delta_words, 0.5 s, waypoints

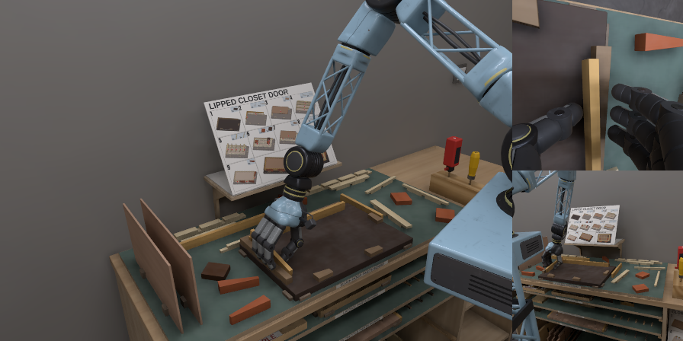R 21 687 970, -31 92 -22, -79 -38 -48, 34, tips 0 -31 175, 30 26 179, 0 26 178, -30 26 178. Base. Camera 1610, -2 40 92, 100 5 0

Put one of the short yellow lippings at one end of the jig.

R right 2 up 2 tipaway 4 tipright 2 open 1t500500501i500502500m500501501r500502501 B500500500
